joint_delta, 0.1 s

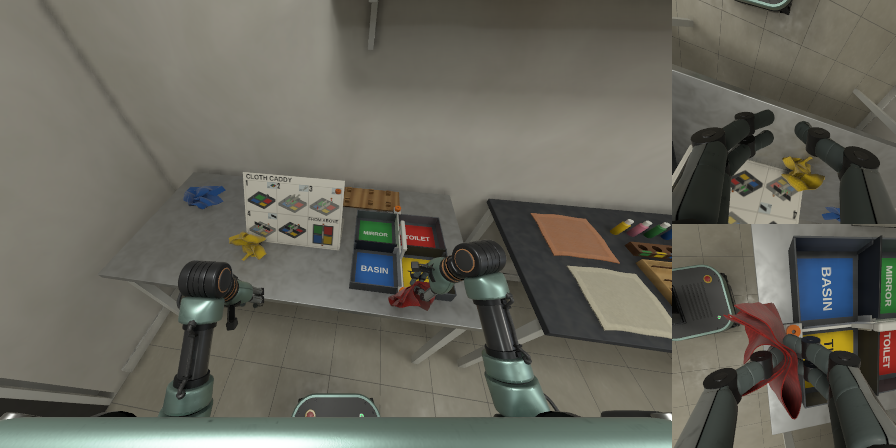R joints -2 16 124 29 -106 23, 423 -239 1003, 21 21 -95, 97 -16 18, 0, tips 0 -8 145, 12 7 147, -12 8 146. L joints -9 4 130 5 -109 -77, 382 246 987, 21 0 -98, -17 98 -4, 20, tips 0 19 146, 12 -18 146, -12 -18 146. Torso joints 851. Base. Head 0 49. Camera 128 -3 1610, 66 0 -75, 0 -100 0

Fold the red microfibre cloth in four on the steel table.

R502502497502501500500t500506498i500494498m500497499 L502497498497499497500t500500500i500500500m500500500 B504551488
